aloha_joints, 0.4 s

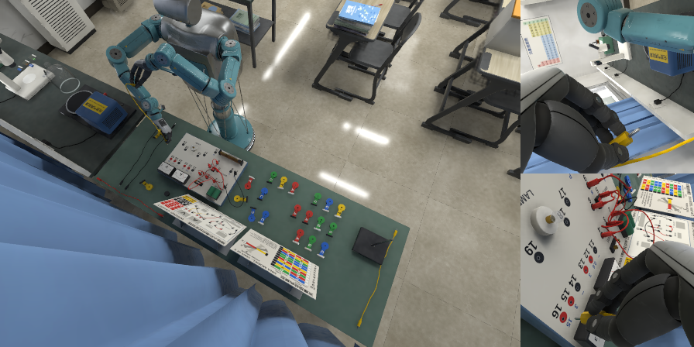R joints 98 15 -123 89 48 -22 21, 538 7 155, 44 -8 -89, 18 98 0, 4, tips 16 36 124, 23 49 124, 6 61 125. L joints 97 28 -48 101 89 -71 -54, 491 21 581, 77 -28 -57, 35 94 0, 8, tips 15 -33 125, 24 -56 126, 7 -57 125. Torso joints 381. Base. Camera 897 909 1378, -32 -22 -92, -47 88 -5
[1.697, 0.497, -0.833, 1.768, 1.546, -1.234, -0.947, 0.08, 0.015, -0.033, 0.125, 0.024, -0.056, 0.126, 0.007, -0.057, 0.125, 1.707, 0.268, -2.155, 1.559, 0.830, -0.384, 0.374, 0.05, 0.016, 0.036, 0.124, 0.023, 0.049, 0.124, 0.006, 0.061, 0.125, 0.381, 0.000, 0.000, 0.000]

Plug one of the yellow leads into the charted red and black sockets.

[1.698, 0.497, -0.832, 1.769, 1.546, -1.234, -0.946, 0.00, 0.016, -0.044, 0.122, 0.022, -0.049, 0.124, 0.006, -0.054, 0.124, 1.707, 0.268, -2.155, 1.559, 0.830, -0.384, 0.374, 0.27, 0.016, 0.024, 0.124, 0.023, 0.064, 0.125, 0.006, 0.071, 0.125, 0.381, 0.000, 0.000, 0.000]
